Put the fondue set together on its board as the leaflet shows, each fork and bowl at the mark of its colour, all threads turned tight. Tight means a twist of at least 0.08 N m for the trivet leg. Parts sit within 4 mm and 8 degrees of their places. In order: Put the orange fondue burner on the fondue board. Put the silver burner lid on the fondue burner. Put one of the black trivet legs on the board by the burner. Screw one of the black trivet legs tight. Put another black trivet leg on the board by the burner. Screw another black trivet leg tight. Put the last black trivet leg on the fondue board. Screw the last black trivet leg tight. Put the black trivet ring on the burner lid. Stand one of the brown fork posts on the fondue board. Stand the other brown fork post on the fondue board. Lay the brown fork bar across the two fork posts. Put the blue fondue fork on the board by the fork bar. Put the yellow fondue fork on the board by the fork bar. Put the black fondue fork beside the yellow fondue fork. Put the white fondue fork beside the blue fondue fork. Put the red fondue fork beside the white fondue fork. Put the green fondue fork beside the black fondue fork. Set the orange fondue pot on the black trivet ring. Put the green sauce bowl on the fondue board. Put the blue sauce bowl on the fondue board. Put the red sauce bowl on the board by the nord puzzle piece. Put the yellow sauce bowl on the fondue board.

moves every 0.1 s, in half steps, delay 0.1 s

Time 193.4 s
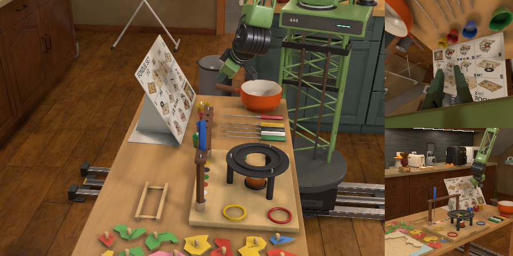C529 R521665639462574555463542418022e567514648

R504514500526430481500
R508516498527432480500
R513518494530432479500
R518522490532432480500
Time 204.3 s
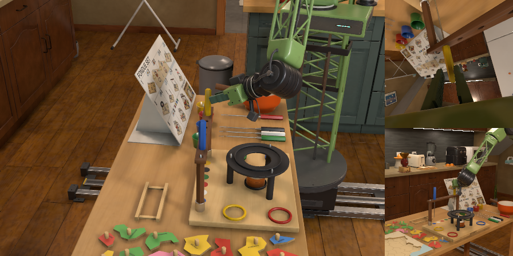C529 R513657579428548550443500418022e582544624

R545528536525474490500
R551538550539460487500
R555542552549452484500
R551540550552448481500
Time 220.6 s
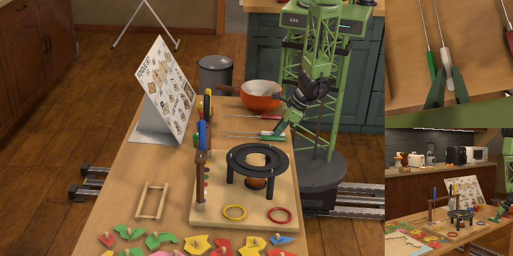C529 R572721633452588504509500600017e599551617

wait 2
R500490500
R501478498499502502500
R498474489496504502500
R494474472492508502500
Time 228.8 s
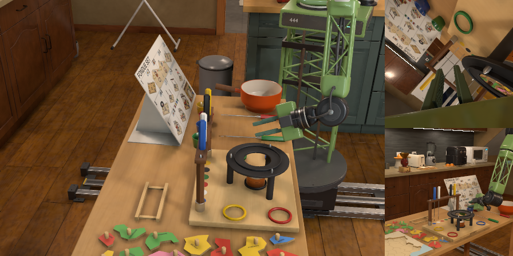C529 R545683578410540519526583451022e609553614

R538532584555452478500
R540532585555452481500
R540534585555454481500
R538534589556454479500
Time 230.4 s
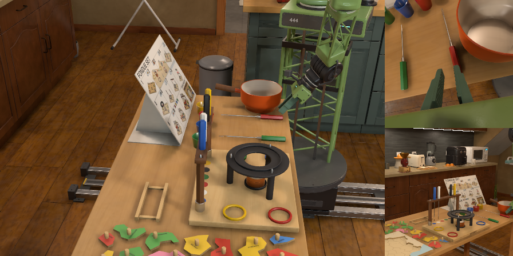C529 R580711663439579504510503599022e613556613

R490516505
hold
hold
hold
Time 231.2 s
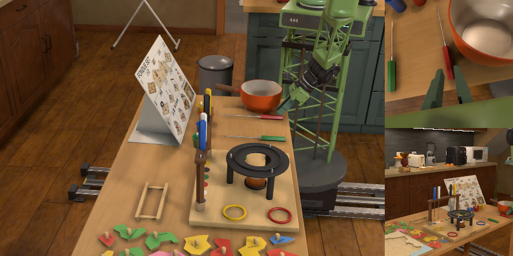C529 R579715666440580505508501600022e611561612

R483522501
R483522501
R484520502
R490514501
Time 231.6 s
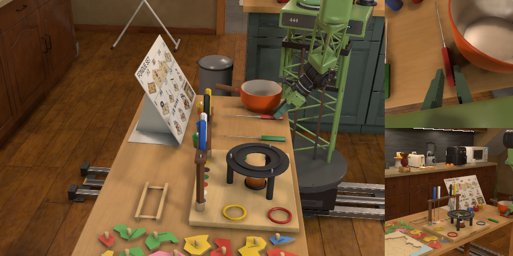C529 R575719666440580505508501600022e606565611

R494508501
hold
hold
R501498498502500501478
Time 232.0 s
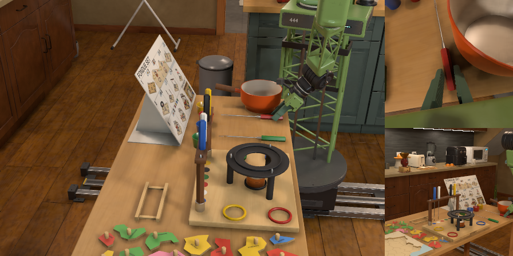C529 R574721666440580505508501600022e604568611

hold
R500500500500500500500
hold
hold
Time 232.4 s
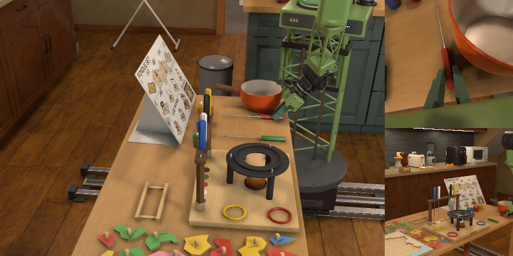C529 R574721666439579505508500600018e604568611

hold
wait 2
R500488500
R499476497
R491468487494504501500
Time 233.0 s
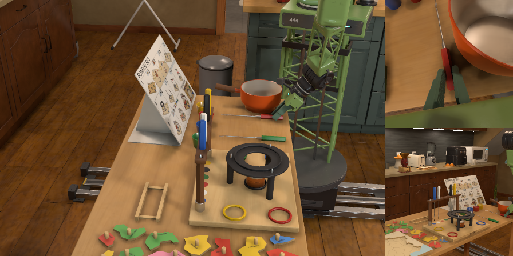C529 R574720666439579505508500600017e604567611

R480466475489508502500
R461454458481518507500
R441442443471528512500
R424428437461540516500
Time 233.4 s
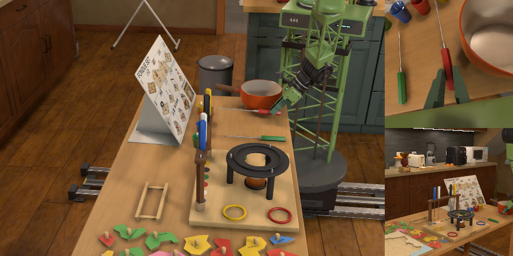C529 R570712661438578503515509598017e601556615

R411420443456550520500
R408416455453556522500
R410420466453558522500
R416424479453560522500
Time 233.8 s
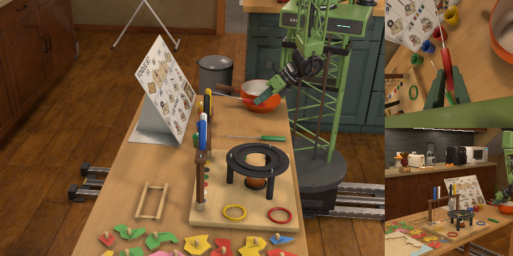C529 R551695649429570504545542579017e591537625

R421428490455562521500
R428434497455562521500
R434436503455560521500
R441440510455560521500
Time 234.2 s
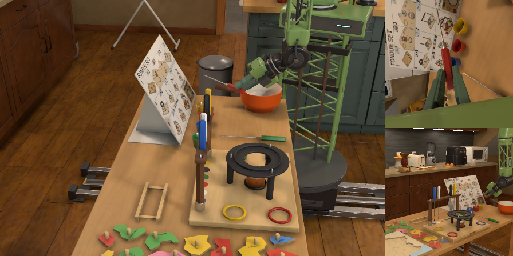C529 R534679646423562516563570532017e582524634

R447444511457562522500
R453450515457562522500
R460452514457562522500
R465456518459562523500
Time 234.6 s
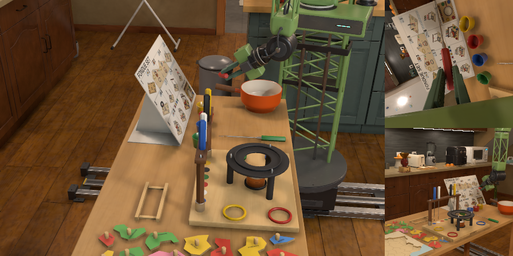C529 R522667648425557532553582478017e576516642

R470460517460562522500
R476464515462562523500
R481466514460564524500
R488470511462564526500
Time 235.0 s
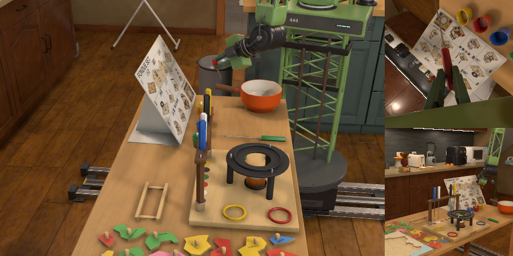C529 R515658652434558548517574435017e570510649

R491472511463564524500
R494474506466566523500
R497476501466566523500
R500480496468566524500
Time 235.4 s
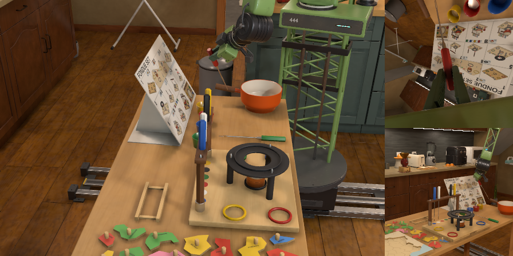C529 R513651654450562560468551420017e566505655

R505480492469568523500
R508484484470570521500
R508484477473570520500
R510484470474570519500
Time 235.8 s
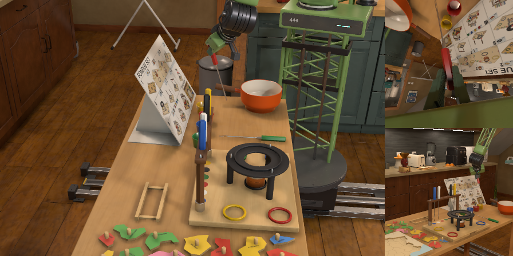C529 R514647652471571565423524440017e562502660

R511482464474572519500
R511480457476574518500
R511480450479574515500
R509480442480574513500
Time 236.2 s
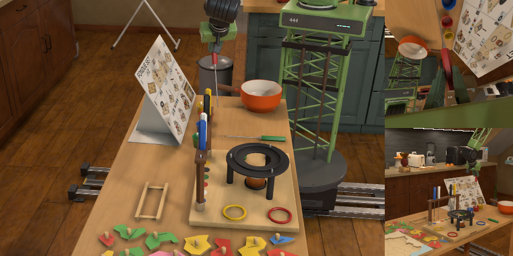C529 R516643644495580560401503487017e558500665

R507476433481574511500
R507474423481576507500
R504470417483578504500
R501464410486578500500
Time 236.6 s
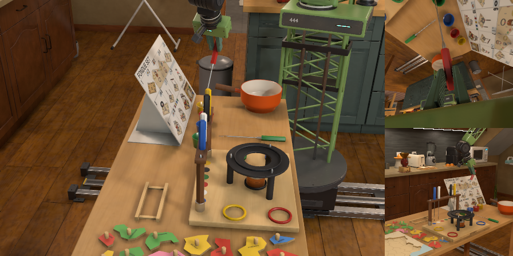C529 R518638631514587546407496536017e554500668

R497460401485576497500
R493452393485576493500
R487444387486578489500
R484438378486576484500
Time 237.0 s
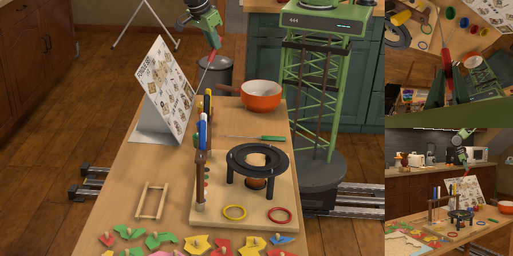C529 R518628608537591518449504586017e550501670

R480432373486572481500
R476430371486568477500
R476430371487564472500
R476440368488560466500
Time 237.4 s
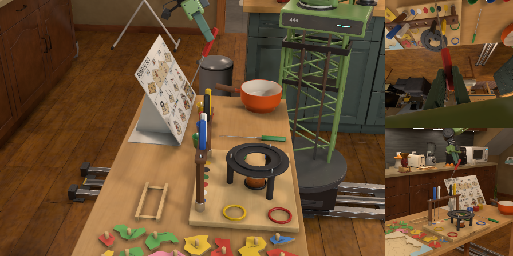C529 R513613581550585486503515599017e545505669

R481454371491554463500
R491490389494546461500
R499526413501536462500
R505556448505524470500
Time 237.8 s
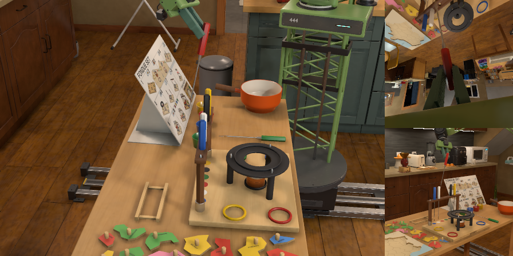C529 R509604554560569459546513588017e539517663

R510570478506512480500
R508558495504506491500
R503540502504502498500
hold
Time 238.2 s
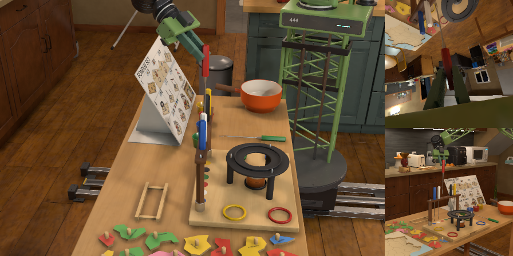C529 R510616547565560454557501582017e535529658

R502506501
hold
hold
hold
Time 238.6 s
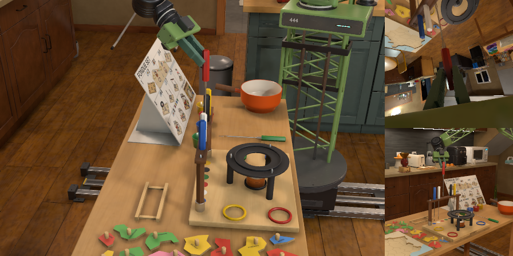C529 R511618547565561454557500582017e535530657

R500510500
R500522500
R498530499
R499534502
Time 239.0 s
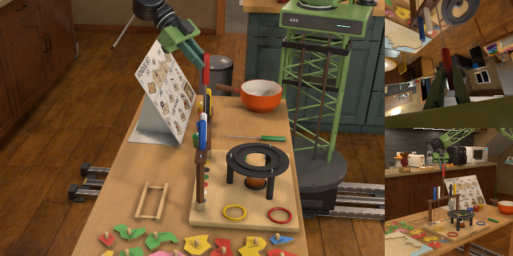C529 R511621547565561454557500582017e535531657

R499550502
R500570500
R499588497
R500596500
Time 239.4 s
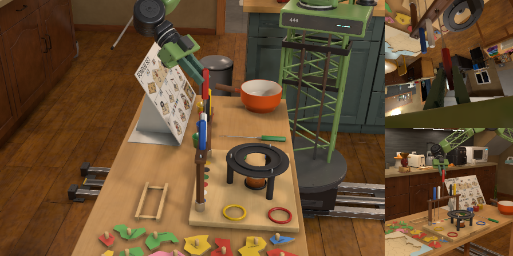C529 R510634547565561454557500582017e533537655

R500592500
R500584500
R500564500
R502544501
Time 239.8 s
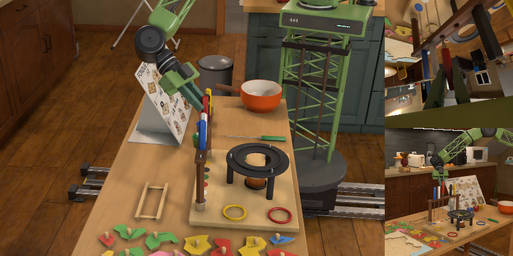C529 R510653547565561455557500582017e529549650

R501528503500500500500
R500522500
R498512499
hold
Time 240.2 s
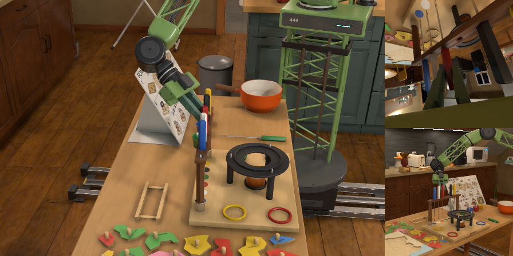C529 R511660547565561455557500582017e528553649

hold
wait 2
R500500500500500500510
R500500500500500500505
hold
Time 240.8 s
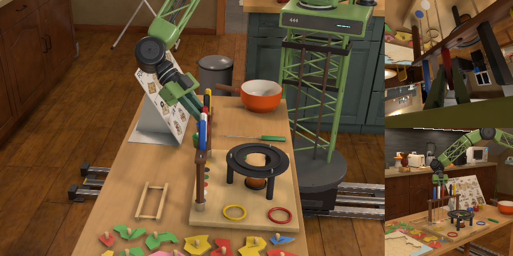C529 R510659547565561455557500582018e528554649

hold
R495496504
R486488510
R475474520
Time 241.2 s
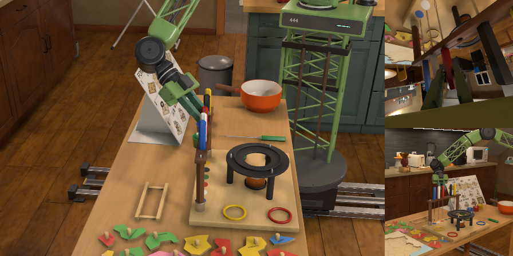C529 R510659547565561455557500582022e528554649

R467460529502498504500
R476452541510496514500
R500448555521494526500
R531450563530492538500
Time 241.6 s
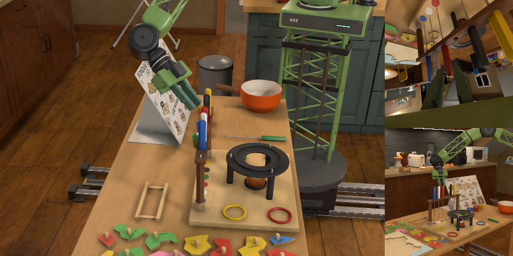C529 R504652554563565457556500583022e527546654

R555462569535488546500
R567472569537488550500
R569480571540488549500
R569486571538488548500
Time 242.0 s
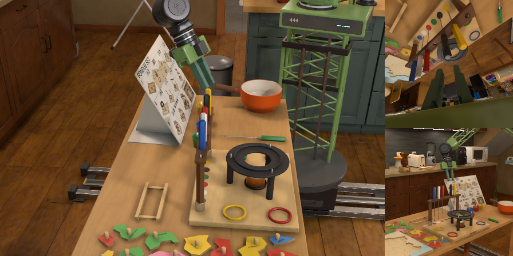C529 R514643568541589479551497586022e544520657

R571492570536488547500
R575492572536488547500
R578492574536490547500
R584496580536490544500
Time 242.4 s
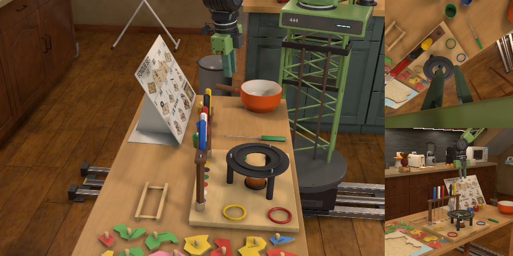C529 R530641584508599507546490588022e566503657

R587498582533490541500
R578500574525492531500
R565502558518494521500
R544502543511498512500
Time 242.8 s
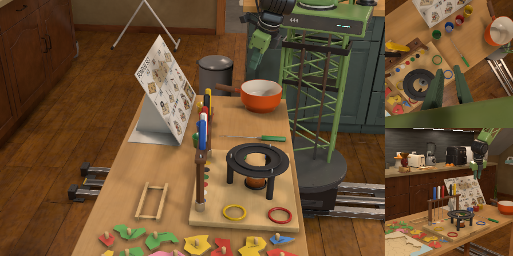C529 R547640600479594528544484589022e587495655

R527502525506498506500
R511502512
hold
hold
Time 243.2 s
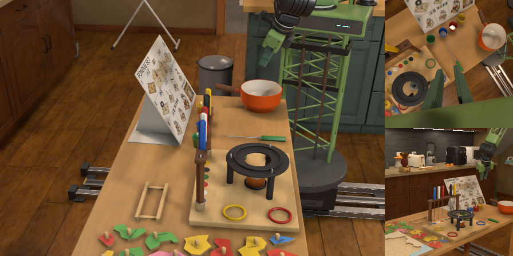C529 R554641607473591532543482588022e593493655

hold
hold
R500506500
R500514500e500516500
R500524500e502526501
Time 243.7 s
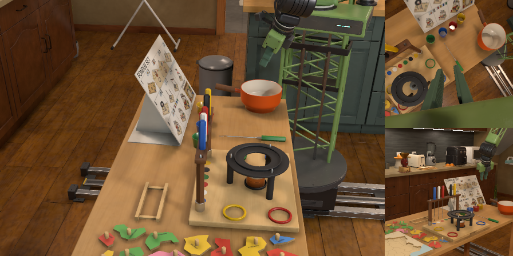C529 R554641607473591532543482588022e593493655

R500532500e502534501
R501538498e500538500
R500548500e499546497
R500554500e497550493
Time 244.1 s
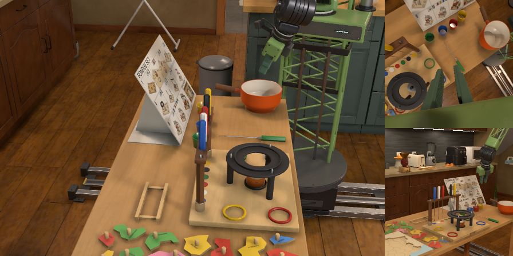C529 R554648607473591532543482588022e593500655

R500548500e498546496
R500542500e500542500
R500540500e500542500
R500542500e500542500
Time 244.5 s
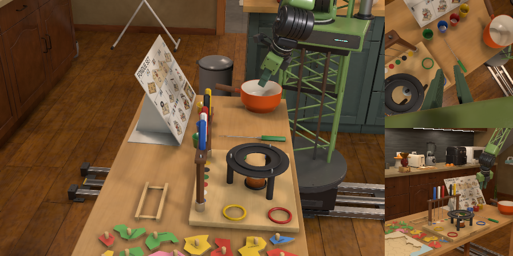C529 R554659607473591532543482588022e592511654

R500542500e500542500
R500540500e500540500
R500538500e500538500
R500536500e500538500
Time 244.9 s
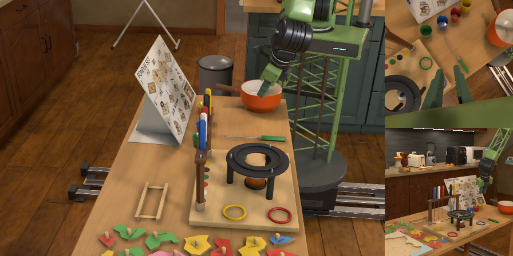C529 R554668607473591532543482588022e592520654

R500540500e500540500
R500540500e500540500
R500538500e500540500
R500538500e500540500
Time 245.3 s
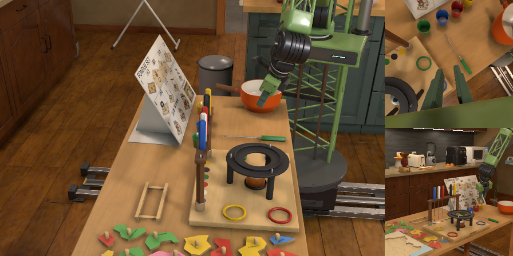C529 R554677607473591532543482588022e592528654

R500542500e500542500
R500542500e500542500
R500540500e500542500
R500540500e500540500
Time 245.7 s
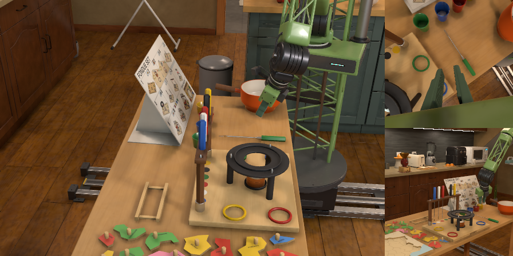C529 R554686607473591532543482588022e592537654

R500540500e500540500
R500540500e500540500
R500540500e500540500
R500540500e500540500
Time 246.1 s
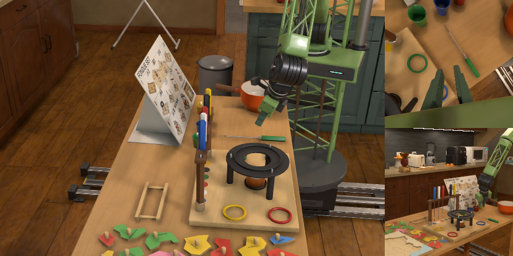C529 R554694607473591532543482588022e592546654

R500538500e500540500
R500532500e501536503
R500524500e503530507
R500514500e501518506
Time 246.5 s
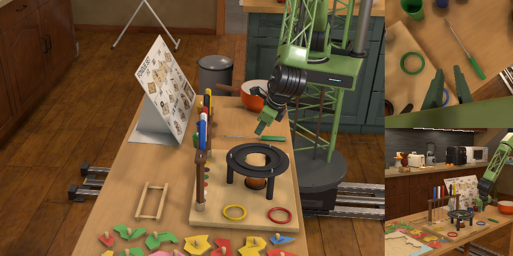C529 R554703607473591532543482588022e592555655

hold
hold
hold
hold
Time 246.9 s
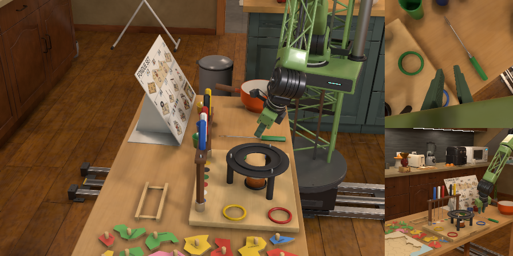C529 R554704607473591532543482588022e593557656

hold
R509506504498494503500
R524512511494486506500
R543516525489476510500
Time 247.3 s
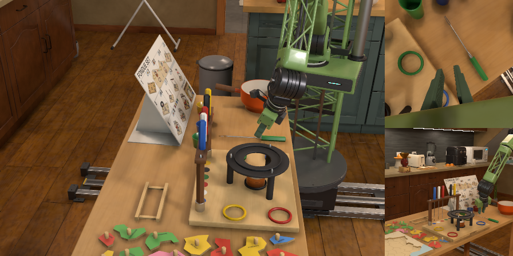C529 R554705607471591531542483589022e593556655

R554520542487466513500
R561520549487466513500
R558520550488470511500
R552520548491478511500
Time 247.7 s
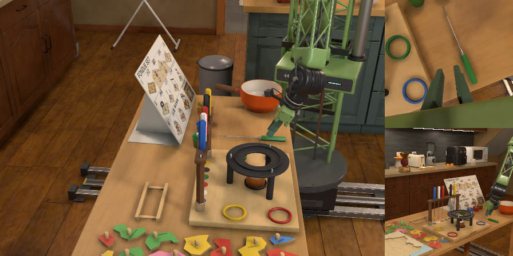C529 R565709615458590515522494597022e604550659

R546520546495484508500
R528522535498492503500
R506524516
R495518504500500500500
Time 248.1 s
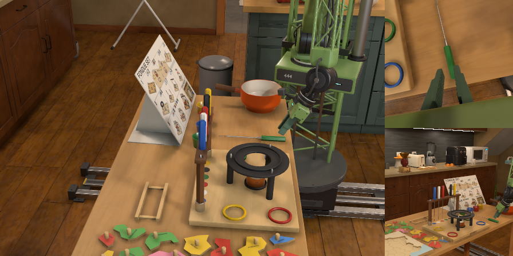C529 R575713624452588505509500600022e611549659

hold
R499500502
hold
hold
R498502499
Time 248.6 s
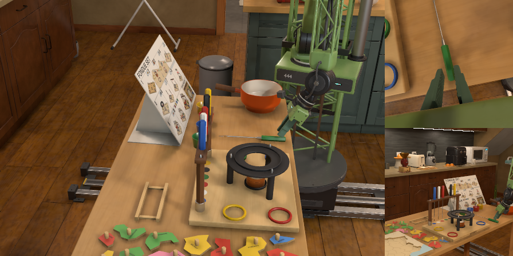C529 R574715625452588505509500600022e611550658

R494508501
R490514501
R487520501
R487522501
